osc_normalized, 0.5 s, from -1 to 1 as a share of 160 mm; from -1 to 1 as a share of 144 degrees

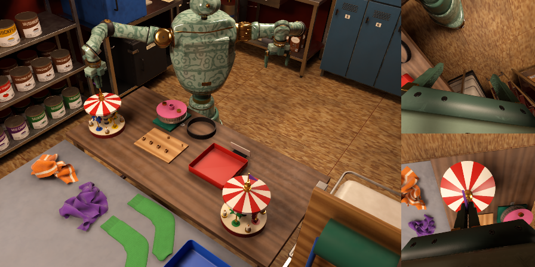R 315 -614 286, 0 0 -100, -74 67 0, 5. L 326 357 319, 0 0 -100, 0 100 0, 110. Base. Camera 2010 -399 1352, -74 15 -65, 19 98 1

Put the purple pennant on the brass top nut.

[0.003, -0.005, -0.079, 0.000, 0.000, 0.000, 1.00, 0.000, 0.000, 0.000, 0.000, 0.000, 0.000, -1.00, 0.000, 0.000, 0.000]
